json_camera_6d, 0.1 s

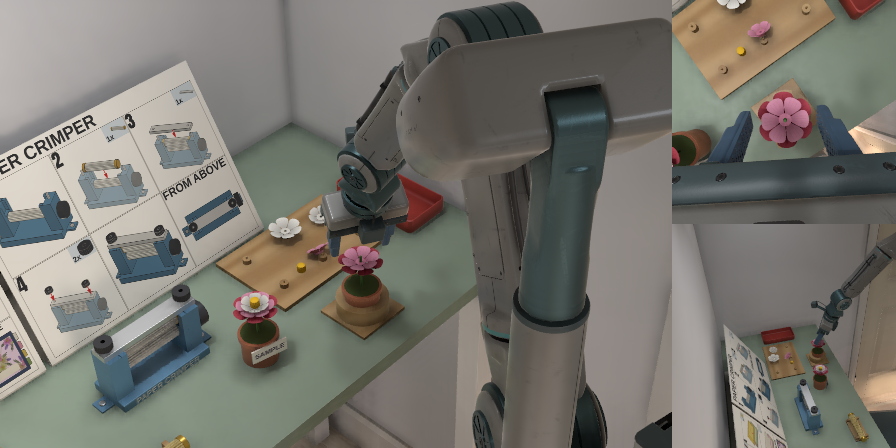R 33 25 1603, -6 48 87, 96 -21 18, 64. Camera 1158, -4 -78 -62
{"arm": {"position": [0.033, 0.025, 1.603], "rotation": [-0.273, -0.850, 0.451, 0.960, -0.214, 0.179], "gripper": 0.064}}

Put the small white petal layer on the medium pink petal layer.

{"arm": {"position": [0.027, 0.002, 1.608], "rotation": [-0.187, -0.874, 0.449, 0.982, -0.156, 0.105], "gripper": 0.060}}
